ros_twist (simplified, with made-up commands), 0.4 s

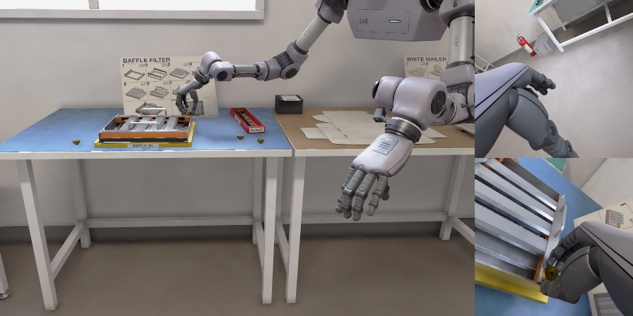R 498 -575 853, 0 0 -100, 77 -64 0, 22, tips 15 26 125, 22 63 125, 5 62 125, -12 60 121, -30 58 109. L 594 424 885, 0 0 -100, -100 0 0, 96, tips 15 12 123, 26 -105 124, 5 -106 125, -16 -106 122, -40 -102 103. Base. Camera 1176 866 1225, -51 -79 -34, -84 54 1

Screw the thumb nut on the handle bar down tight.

right_twist: {linear: {x: 0.000, y: 0.000, z: 0.000}, angular: {x: 0.00, y: 0.00, z: 0.00}}
right_gripper: {position: 0.002}
right_thumb: {thumb_x: 0.009, thumb_y: 0.085, thumb_z: -0.031}
right_index: {index_x: -0.003, index_y: -0.041, index_z: -0.014}
right_middle: {middle_x: 0.000, middle_y: -0.014, middle_z: -0.009}
right_ring: {ring_x: 0.000, ring_y: -0.003, ring_z: 0.000}
right_little: {little_x: -0.002, little_y: 0.004, little_z: 0.000}
left_twist: {linear: {x: 0.000, y: 0.000, z: 0.000}, angular: {x: 0.00, y: 0.00, z: 0.00}}
left_gripper: {position: 0.096}
left_thumb: {thumb_x: 0.000, thumb_y: 0.000, thumb_z: 0.000}
left_index: {index_x: 0.000, index_y: 0.000, index_z: 0.000}
left_middle: {middle_x: 0.000, middle_y: 0.000, middle_z: 0.000}
left_ring: {ring_x: 0.000, ring_y: 0.000, ring_z: 0.000}
left_little: {little_x: 0.000, little_y: 0.000, little_z: 0.000}
cmd_vel: {linear: {x: 0.000, y: 0.000}, angular: {z: 0.000}}
